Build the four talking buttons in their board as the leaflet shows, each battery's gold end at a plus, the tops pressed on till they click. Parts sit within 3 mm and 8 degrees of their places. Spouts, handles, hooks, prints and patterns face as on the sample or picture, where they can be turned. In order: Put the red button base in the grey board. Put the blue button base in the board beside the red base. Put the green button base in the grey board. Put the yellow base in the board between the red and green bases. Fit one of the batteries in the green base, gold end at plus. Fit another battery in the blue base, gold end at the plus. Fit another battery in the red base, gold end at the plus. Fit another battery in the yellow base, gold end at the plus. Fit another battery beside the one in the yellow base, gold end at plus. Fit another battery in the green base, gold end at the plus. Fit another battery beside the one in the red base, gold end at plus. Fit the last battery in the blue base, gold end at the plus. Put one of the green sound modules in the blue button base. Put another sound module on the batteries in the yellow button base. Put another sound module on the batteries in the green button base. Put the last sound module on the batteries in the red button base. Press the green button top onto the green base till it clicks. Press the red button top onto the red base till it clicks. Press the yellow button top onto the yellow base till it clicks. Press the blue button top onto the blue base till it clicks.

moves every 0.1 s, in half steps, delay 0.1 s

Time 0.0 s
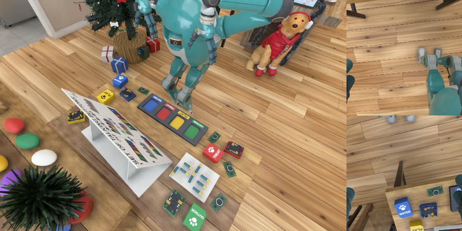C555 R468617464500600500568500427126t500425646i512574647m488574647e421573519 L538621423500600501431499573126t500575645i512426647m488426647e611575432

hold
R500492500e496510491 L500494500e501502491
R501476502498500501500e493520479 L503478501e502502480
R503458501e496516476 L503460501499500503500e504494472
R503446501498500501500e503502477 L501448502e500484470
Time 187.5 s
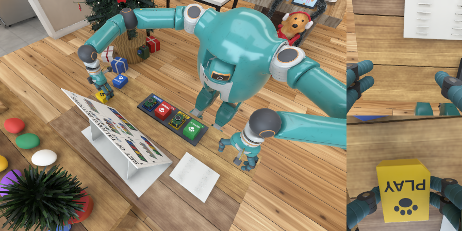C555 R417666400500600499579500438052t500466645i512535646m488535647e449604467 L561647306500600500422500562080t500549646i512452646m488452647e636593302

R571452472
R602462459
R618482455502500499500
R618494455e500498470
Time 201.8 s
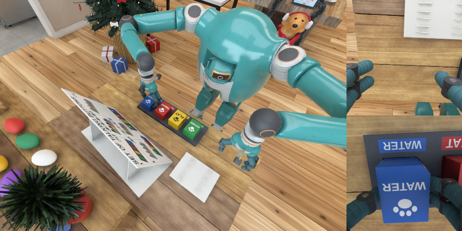C555 R476669388499600500580500440051t500466644i512534646m488534646e450610458 L561648306500600500422500562080t500549646i512452646m488452647e636593302

R500528500
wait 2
R498520501
R498512501t500526493i500480496m500481496
R500508500t500509498i500493499m500493499
R500506500t500499500i500501500m500501500
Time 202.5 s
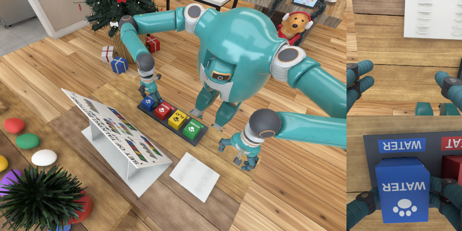C555 R476669388500600500580500440053t500465644i512535646m488535646e450610458 L561648306500600500422500562080t500549646i512452646m488452647e636593302

R500504500t500498500i500502500m500502500
R498502501t500497500i500503500m500503500
R498498501t500497500i500503500m500503500
R500494500t500496500i500504500m500504500
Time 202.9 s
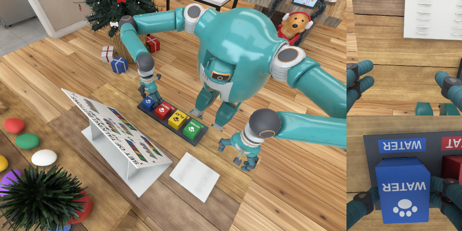C555 R476669388500600500580500440059t500462644i512538646m488538646e450610458 L561647306500600500422500562080t500549646i512452646m488452647e636593302

R500488500t500497501
R500484500
R500474500m500501501
R503464503i500500501
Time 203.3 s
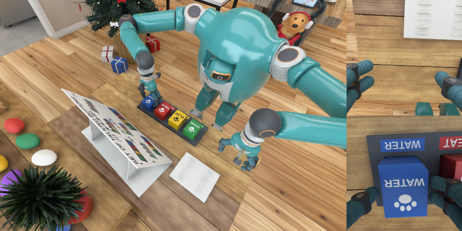C555 R476664388500600500580500440065t500459645i512540646m488541646e450608458 L561647306500600500422500562080t500549646i512452646m488452647e636592302

R511454511
R523446525t500496500i500504500m500504500
R546438548t500487500i500512500m500512500
R562428565t500481500i500520500m500520500
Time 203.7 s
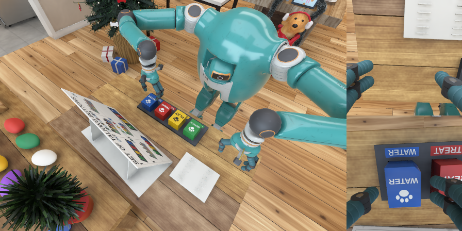C555 R482653394500600500580500440074t500454645i512545647m488545647e449602460 L561647306500600500422500562080t500549646i512452646m488452647e636593302

R553394558t500483500i500518500m500518500
R533370538t500488500e505424507
R516408517t500494500
R506468504t500498500
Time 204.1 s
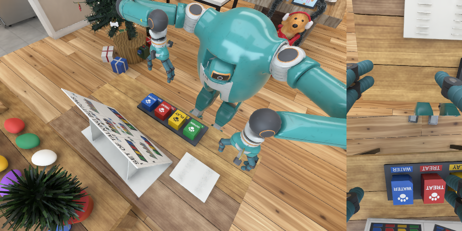C555 R490631402500600499580500440109t500436646i512562647m488562647e450589463 L561647306500600500422500562080t500549646i512452646m488452647e636593302

hold
hold
R500500500
hold
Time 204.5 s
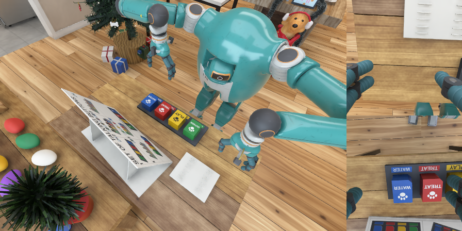C555 R490631402500600500580500440110t500436645i512562647m488563647e450589463 L561647306500600500422500562080t500549646i512452646m488452647e636593302

hold
hold
hold
hold
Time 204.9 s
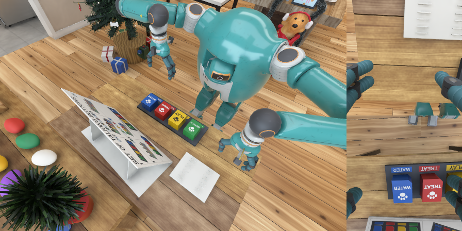C555 R490631402500600500580500440110t500436645i512562647m488563647e450589463 L561647306500600500422500562080t500549646i512452646m488452647e636593302

hold
hold
hold
hold
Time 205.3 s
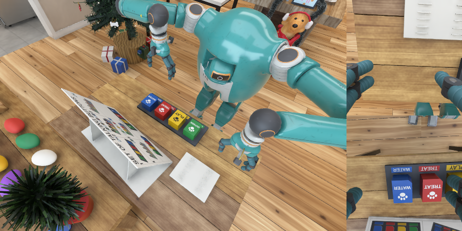C555 R490631402500600500580500440110t500436645i512562647m488563647e450589463 L561647306500600500422500562080t500549646i512452646m488452647e636593302

done
